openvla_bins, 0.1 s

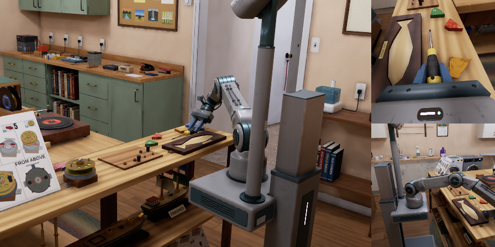R 39 32 2173, -53 76 -38, -75 -21 62, 33. Base. Camera 658, 4 -96 -28

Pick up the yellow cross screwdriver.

122 122 116 132 122 123 63 128 128 128
